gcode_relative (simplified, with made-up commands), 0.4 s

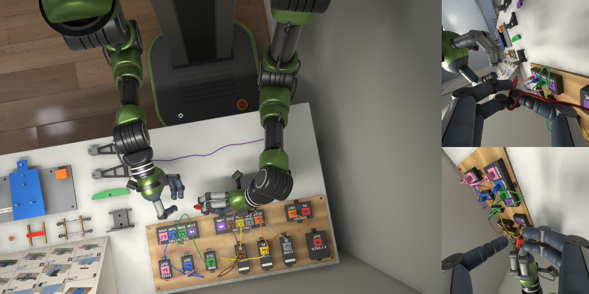R 499 -143 138, 58 42 -70, -82 31 -49, 20, tips 0 -19 129, 12 18 130, -12 18 131. L 526 -82 127, 4 -95 -30, 41 29 -87, 0, tips 0 3 127, 12 -12 135, -12 2 126. Base. Camera 461 -22 1401, -7 2 -100, 18 98 0

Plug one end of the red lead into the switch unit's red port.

T1 G91 G1 X-9.8 Y12.0 Z-3.8 A-5.9 B-7.7 C2.9 S19.6
